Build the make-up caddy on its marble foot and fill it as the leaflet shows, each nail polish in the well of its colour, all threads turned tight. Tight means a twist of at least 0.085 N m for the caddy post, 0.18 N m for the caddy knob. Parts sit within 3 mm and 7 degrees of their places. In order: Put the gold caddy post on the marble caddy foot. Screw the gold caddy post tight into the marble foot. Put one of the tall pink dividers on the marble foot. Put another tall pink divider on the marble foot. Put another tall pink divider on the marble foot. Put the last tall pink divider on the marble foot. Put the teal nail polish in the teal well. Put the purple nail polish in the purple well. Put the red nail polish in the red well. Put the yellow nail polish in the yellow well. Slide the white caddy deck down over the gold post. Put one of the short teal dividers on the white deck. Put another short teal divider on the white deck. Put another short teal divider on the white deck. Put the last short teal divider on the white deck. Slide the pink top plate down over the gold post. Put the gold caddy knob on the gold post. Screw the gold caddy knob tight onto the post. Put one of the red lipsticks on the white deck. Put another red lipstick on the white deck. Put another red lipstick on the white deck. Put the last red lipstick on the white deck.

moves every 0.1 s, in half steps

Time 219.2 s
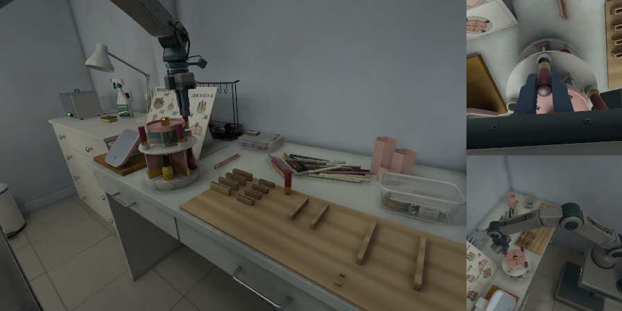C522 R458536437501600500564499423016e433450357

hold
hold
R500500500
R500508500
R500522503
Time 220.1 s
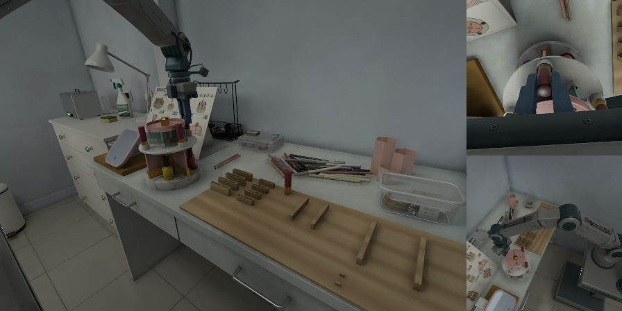C522 R459543437500600500564501423016e434452359

hold
hold
R500504500500500500518
hold
hold
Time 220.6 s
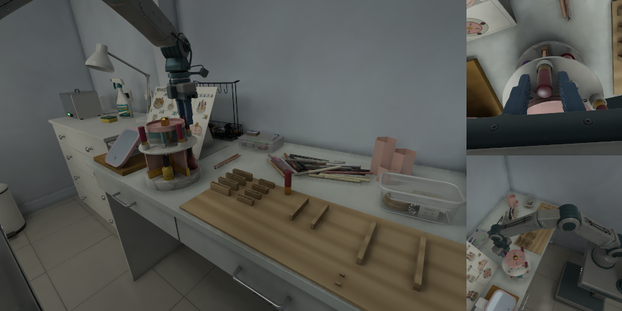C522 R459543437500600500564500423034e434453359

hold
R499488498
R500470500
R505452496500502500500
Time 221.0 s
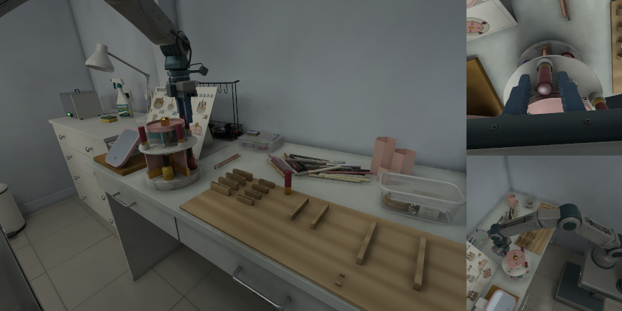C522 R458541437500600500564500423034e434451358

R512438490500508500500
R531446477500518500500
R553466461500530500500
R573494447500540500500e517478476
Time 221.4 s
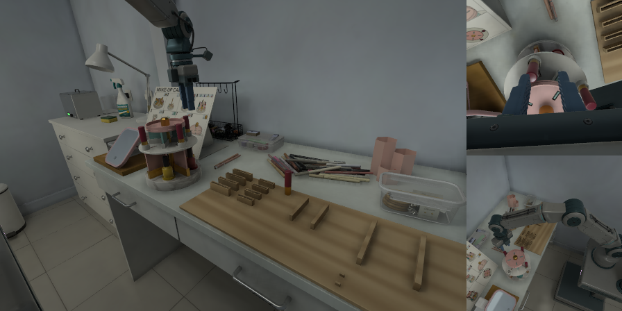C522 R465530432500600501554500416034e436446353

R582516443500546500500e520484481
R584526439500548500500e527492483
R586530437498548501500e530496483
R587530436500548500500e531500485
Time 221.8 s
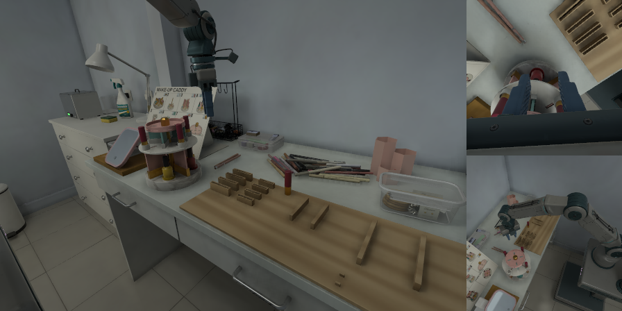C522 R482535420500600500522500402034e441444349

R586530437500548500500e533502486
R586530437500548500500e534508488
R587530439500548500500e535510489
R584530439500548500500e536514491
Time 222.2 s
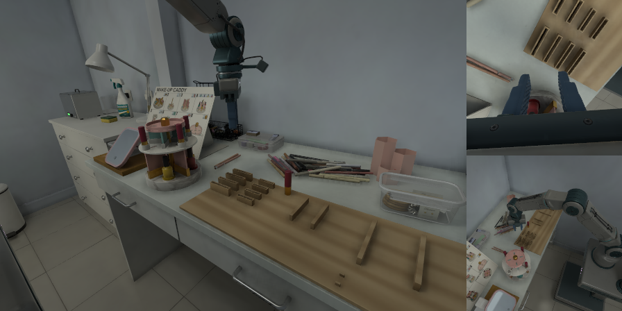C522 R498540408500600500490500400034e448445346

R586528437500548500500e538516492
R584532439500548500500
R583536440500548500500
R581544441500546500500
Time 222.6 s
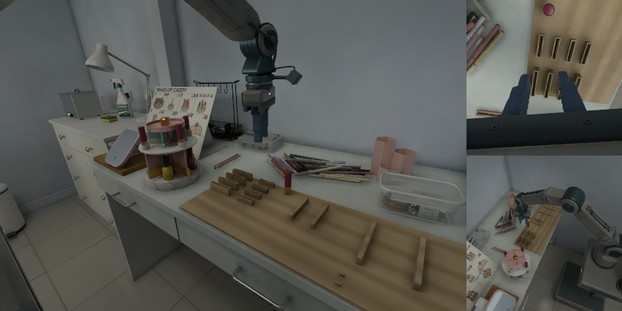C522 R518548393500600500452500412034e457449345

R576552445500542500500
R561556455500534500500
R538556471499522498500
R518542488499510498500
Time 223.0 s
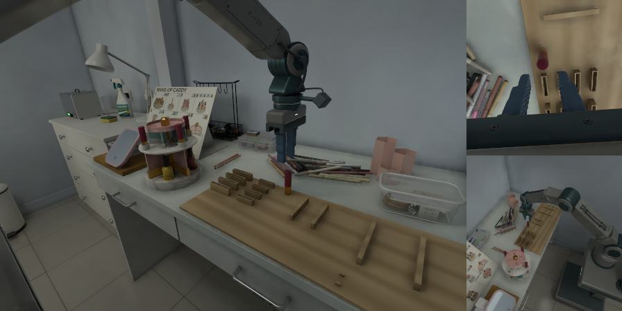C522 R531560384500600500432500427034e466458344

R507520496
hold
hold
hold
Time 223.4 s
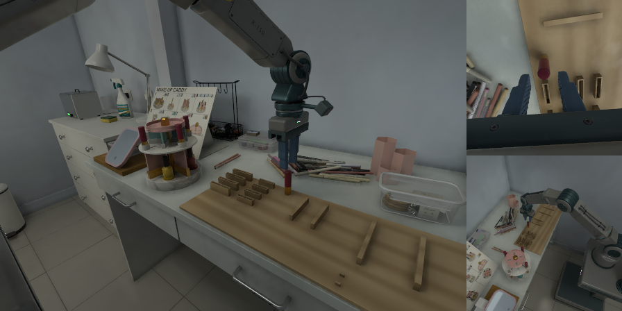C522 R532562383500600500431500428034e467459344

R498520501
R498542501502502499500
R500554503
R500548500
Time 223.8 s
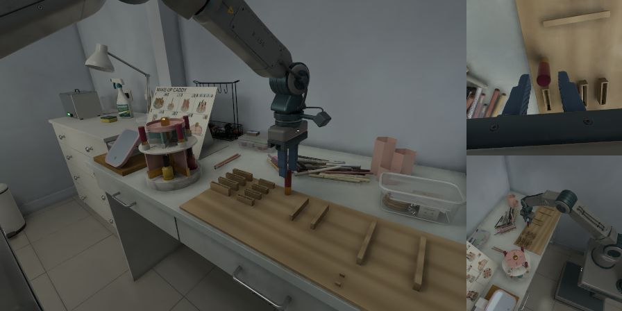C522 R532569383500600500430500428034e468463346

R500528500
R500510500
hold
R500500500
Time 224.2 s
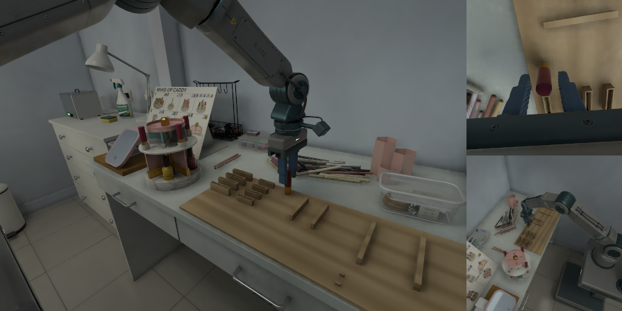C522 R532573384501600500430501428034e469465346

R500500500500500500466
hold
hold
hold
R500496500
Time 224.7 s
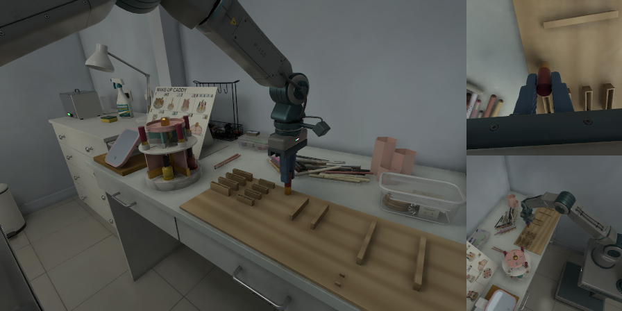C522 R532573384501600500430501428017e469465346

R500478500e491490502
R496456501500504500500
R479430509500516500500
R463416518498530501500
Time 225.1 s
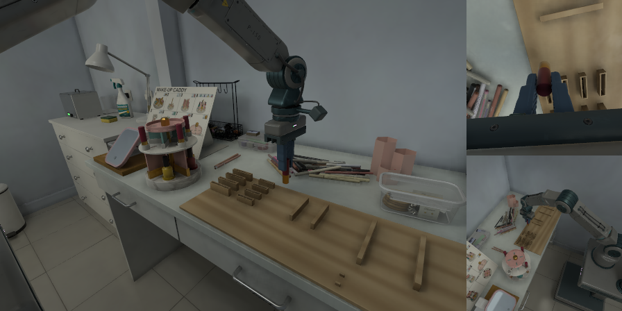C522 R529562385501600501425501434017e465460346

R445414530500544503500
R431422536501556502500
R421430539500564500500
R416436543498568501500
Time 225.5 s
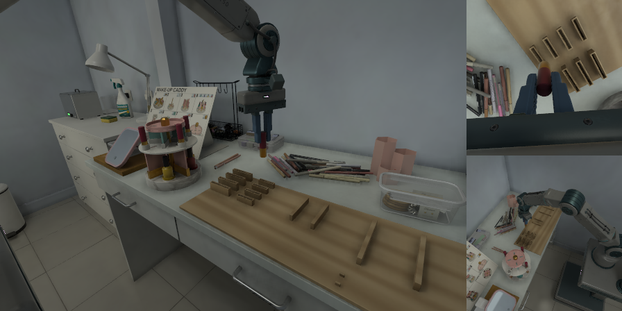C522 R514546393500600501404501471017e452448347

R416442546498570501500e420472519
R415446544501572502500e420476516
R410448545500574500500
R410452545498576501500
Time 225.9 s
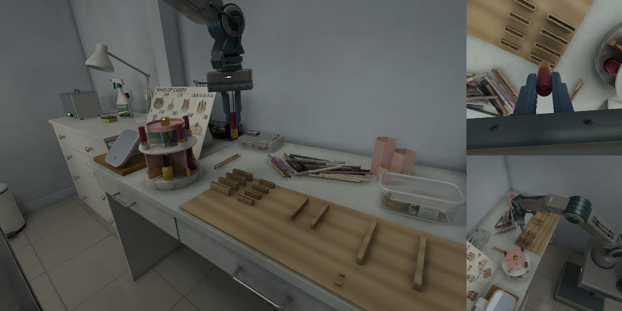C522 R496534402500600500403500524017e435443351

R410454548501576502500
R410456548501576502500
R409456547500576500500
R407460548498578501500
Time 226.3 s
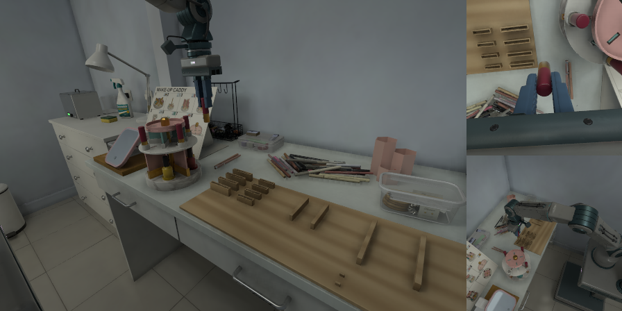C522 R477525413500600500430500572017e420440352

R406464549500578500500e432506512
R406466549500578500500e432510512
R406468549501580502500e436512511
R406470549501580502500
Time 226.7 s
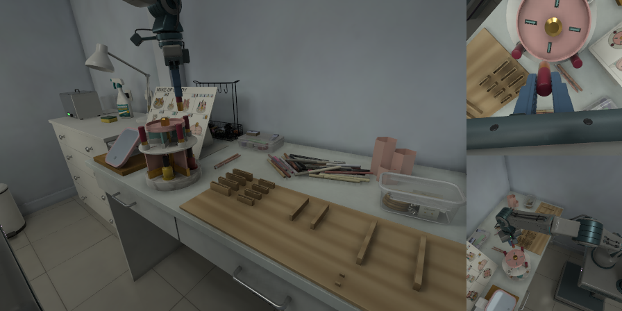C522 R457518423500600500482500598017e406442354

R404478550500580500500
R403488552500582500500
R407508548500578500500
R418528542501568502500
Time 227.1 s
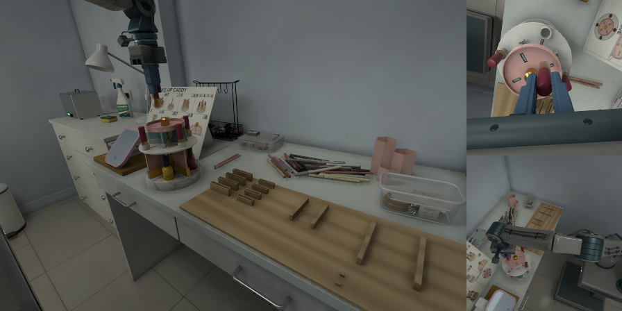C522 R437517434500600499538501593017e394447357

R446558529501546502500e462540521
R473578514500526500500
R491580505
R498566501
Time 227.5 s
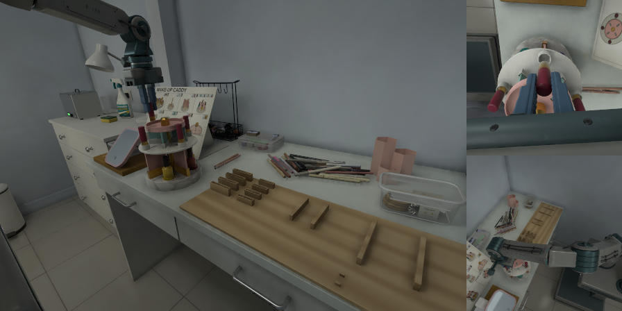C522 R431531437500600499553501585017e389455362

R502538499
hold
hold
hold
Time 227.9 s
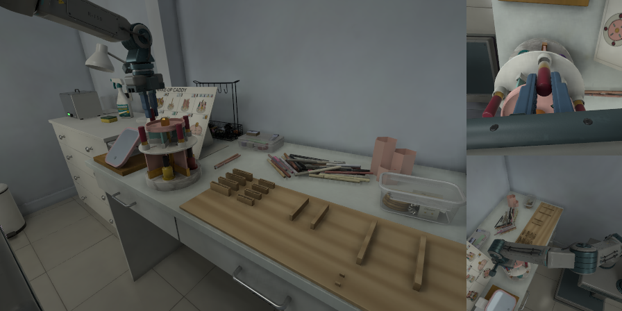C522 R431535437500600499553501585017e388457362

R500512500501500502500
R502522499
R502526499
R500524500
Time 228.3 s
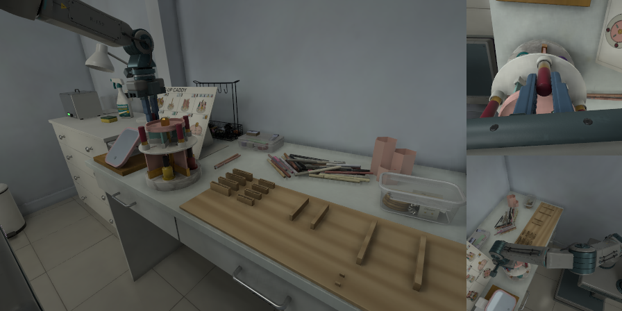C522 R431540436499600500553501585017e389458363

R500524500
R500522500
hold
hold
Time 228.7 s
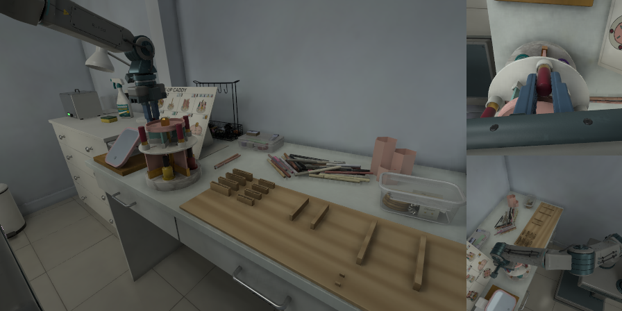C522 R431543437499600500553501585016e389459364

R500500500
hold
R500500500500500500523
hold
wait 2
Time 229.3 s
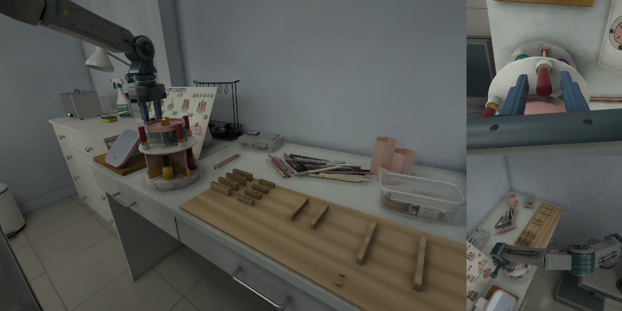C522 R431543437499600500553501585039e388459364

R502498499
R502482499
R500462500
R499446498
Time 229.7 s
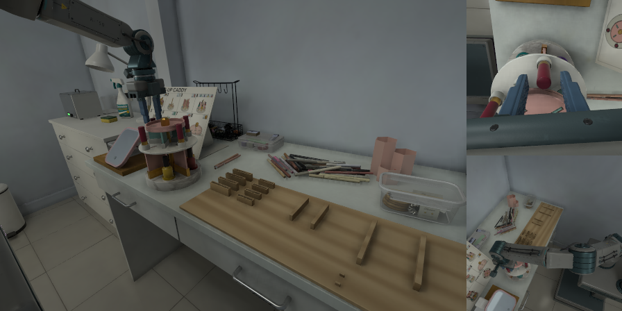C522 R431538437499600500553501585039e389458363

R500438497e497480487
R504422492
R503406487
R503398482
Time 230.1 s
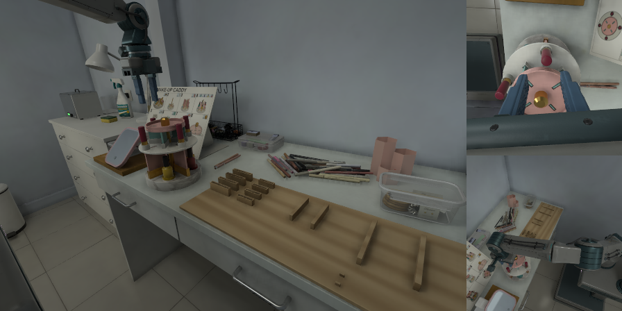C522 R432520435499600500553501585039e389451359

R505406481502500499500
R503434482
R503466485
R504488492
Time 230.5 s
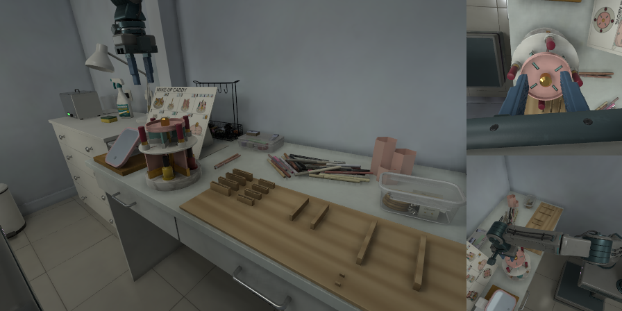C522 R432509431500600501553500585039e390444354

hold
hold
R500500500
hold
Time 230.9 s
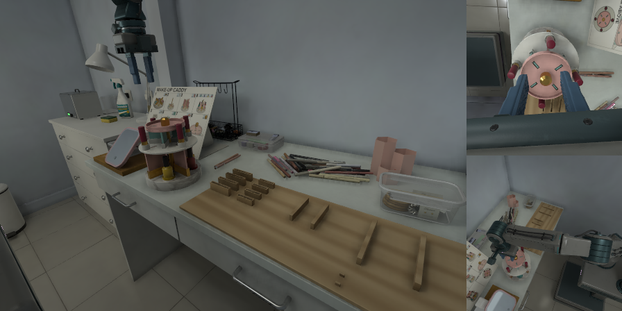C522 R432508431500600501553500585039e390444354

hold
hold
hold
hold
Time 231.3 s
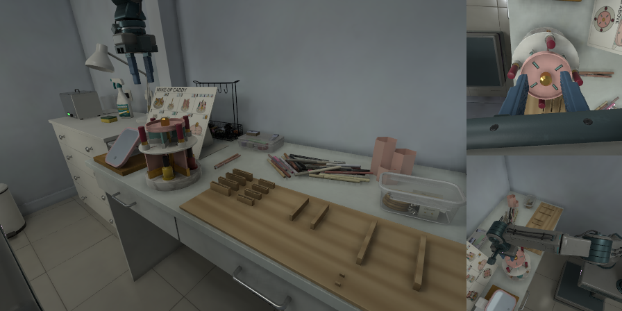C522 R432508431500600501553500585039e390444354

done
